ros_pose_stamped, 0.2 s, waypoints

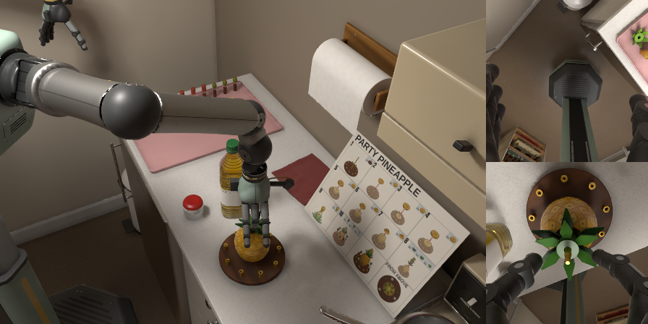R 148 -705 188, 2 1 -100, -92 -40 -2, 50, tips 0 -35 145, 23 102 129, 0 33 147, -23 98 133. L 570 124 309, 0 0 -100, 0 -100 0, 126, tips 0 76 145, 23 -74 147, 0 -74 147, -23 -74 147. Base. Camera -616 -944 1113, 69 24 -68, 33 -94 0
right_pose: {position: {x: 0.1478, y: -0.7049, z: 0.1883}, orientation: {x: -0.837, y: 0.548, z: -0.007, w: 0.009}}
right_gripper: {position: 0.0505}
right_thumb: {thumb_x: 0.0000, thumb_y: -0.0348, thumb_z: 0.1451}
right_index: {index_x: 0.0230, index_y: 0.1021, index_z: 0.1292}
right_middle: {middle_x: 0.0000, middle_y: 0.0334, middle_z: 0.1466}
right_ring: {ring_x: -0.0230, ring_y: 0.0979, ring_z: 0.1333}
left_pose: {position: {x: 0.5702, y: 0.1239, z: 0.3085}, orientation: {x: -1.000, y: 0.000, z: 0.001, w: 0.001}}
left_gripper: {position: 0.1261}
left_thumb: {thumb_x: 0.0000, thumb_y: 0.0757, thumb_z: 0.1449}
left_index: {index_x: 0.0230, index_y: -0.0741, index_z: 0.1465}
left_middle: {middle_x: 0.0000, middle_y: -0.0741, middle_z: 0.1465}
left_ring: {ring_x: -0.0230, ring_y: -0.0741, ring_z: 0.1465}
base: {forward: 0.0000, left: 0.0000, turn_left: 0.000}

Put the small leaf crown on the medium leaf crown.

right_pose: {position: {x: 0.1485, y: -0.6871, z: 0.2252}, orientation: {x: -0.837, y: 0.548, z: -0.002, w: 0.012}}
right_gripper: {position: 0.0509}
right_thumb: {thumb_x: 0.0000, thumb_y: -0.0355, thumb_z: 0.1455}
right_index: {index_x: 0.0230, index_y: 0.1023, index_z: 0.1291}
right_middle: {middle_x: 0.0000, middle_y: 0.0332, middle_z: 0.1467}
right_ring: {ring_x: -0.0230, ring_y: 0.1023, ring_z: 0.1290}
left_pose: {position: {x: 0.5698, y: 0.1242, z: 0.3087}, orientation: {x: -1.000, y: 0.000, z: 0.000, w: 0.001}}
base: {forward: -0.0002, left: -0.0001, turn_left: 0.000}
